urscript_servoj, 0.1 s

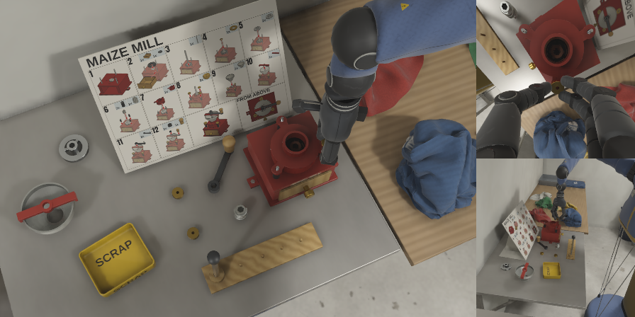R joints 112 55 -128 126 -67 -1 -163, 586 -331 153, 0 1 -100, 77 -64 -1, 13, tips 0 -18 176, 15 18 177, -15 16 177. Torso joints 765. Base. Camera 249 66 1213, 35 -19 -92, -50 -86 -1
servoj([1.9571, 0.9546, -2.2302, 2.2069, -1.1689, -0.0176, -2.8417])
rq_move(233)
set_thumb([0.000, -0.018, 0.176])
set_index([0.015, 0.018, 0.177])
set_middle([-0.015, 0.016, 0.177])
set_torso([0.765])
set_base([0.000, 0.000, 0.0000])

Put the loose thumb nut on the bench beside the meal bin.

servoj([1.9570, 0.9546, -2.2299, 2.2073, -1.1690, -0.0180, -2.8367])
rq_move(255)
set_thumb([0.000, -0.007, 0.171])
set_index([0.015, 0.009, 0.174])
set_middle([-0.015, 0.010, 0.175])
set_base([0.000, 0.000, 0.0001])
